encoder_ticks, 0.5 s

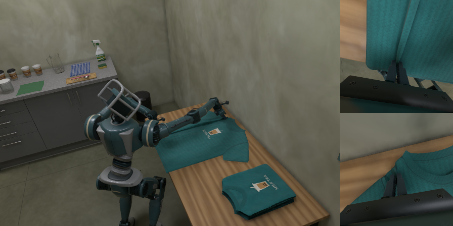R joints 92 48 -111 34 -94 61 -133, 604 -629 818, 25 -39 -88, -83 -56 1, 6. L joints 102 -12 -102 98 -80 74 52, 275 -137 816, 0 -1 -100, -82 -57 1, 6. Torso joints 266. Base. Camera -1170 -788 2095, 78 28 -56, 27 -96 -10
3100,2596,786,2432,983,2740,532,6,3209,1916,893,3167,1139,2894,2643,6,266,0,0,2048

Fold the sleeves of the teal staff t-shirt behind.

3152,2605,788,2446,971,2787,520,7,3247,1929,945,3169,1182,2936,2635,1,267,0,0,2048
